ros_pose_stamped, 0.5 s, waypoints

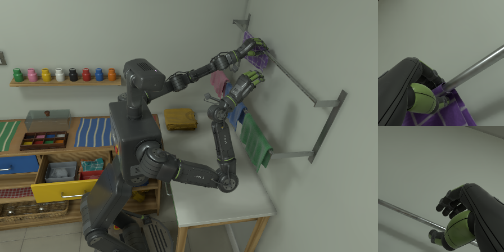R 500 -139 860, 97 23 -9, 9 2 100, 35, tips 15 22 124, 21 72 125, 4 72 125, -12 72 122, -28 75 110. L 706 96 886, 97 -16 -16, -16 2 -99, 3, tips 13 -36 126, 21 -57 126, 3 -51 127, -13 -59 122, -27 -63 110. Base. Camera -199 -962 1383, 36 71 -60, 92 -39 10
right_pose: {position: {x: 0.5003, y: -0.1390, z: 0.8599}, orientation: {x: 0.458, y: 0.579, z: 0.529, w: 0.417}}
right_gripper: {position: 0.0354}
right_thumb: {thumb_x: 0.0151, thumb_y: 0.0216, thumb_z: 0.1244}
right_index: {index_x: 0.0213, index_y: 0.0722, index_z: 0.1252}
right_middle: {middle_x: 0.0037, middle_y: 0.0717, middle_z: 0.1254}
right_ring: {ring_x: -0.0121, ring_y: 0.0720, ring_z: 0.1220}
right_little: {little_x: -0.0275, little_y: 0.0746, little_z: 0.1095}
left_pose: {position: {x: 0.7061, y: 0.0960, z: 0.8856}, orientation: {x: -0.494, y: 0.578, z: -0.496, w: 0.419}}
left_gripper: {position: 0.0027}
left_thumb: {thumb_x: 0.0131, thumb_y: -0.0363, thumb_z: 0.1257}
left_index: {index_x: 0.0211, index_y: -0.0567, index_z: 0.1257}
left_middle: {middle_x: 0.0034, middle_y: -0.0515, middle_z: 0.1266}
left_ring: {ring_x: -0.0130, ring_y: -0.0587, ring_z: 0.1219}
left_little: {little_x: -0.0274, little_y: -0.0631, little_z: 0.1097}
base: {forward: 0.0000, left: 0.0000, turn_left: 0.000}

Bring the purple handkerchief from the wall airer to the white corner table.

right_pose: {position: {x: 0.5001, y: -0.1393, z: 0.8599}, orientation: {x: 0.458, y: 0.579, z: 0.530, w: 0.417}}
right_gripper: {position: 0.0356}
right_thumb: {thumb_x: 0.0152, thumb_y: 0.0220, thumb_z: 0.1244}
right_index: {index_x: 0.0212, index_y: 0.0718, index_z: 0.1251}
right_middle: {middle_x: 0.0037, middle_y: 0.0709, middle_z: 0.1253}
right_ring: {ring_x: -0.0120, ring_y: 0.0721, ring_z: 0.1220}
right_little: {little_x: -0.0276, little_y: 0.0740, little_z: 0.1095}
left_pose: {position: {x: 0.7021, y: 0.0804, z: 0.8861}, orientation: {x: -0.494, y: 0.578, z: -0.496, w: 0.420}}
left_gripper: {position: 0.0000}
left_thumb: {thumb_x: 0.0159, thumb_y: -0.0456, thumb_z: 0.1227}
left_index: {index_x: 0.0209, index_y: -0.0527, index_z: 0.1245}
left_middle: {middle_x: 0.0037, middle_y: -0.0477, middle_z: 0.1250}
left_ring: {ring_x: -0.0126, ring_y: -0.0568, ring_z: 0.1210}
left_little: {little_x: -0.0272, little_y: -0.0615, little_z: 0.1087}
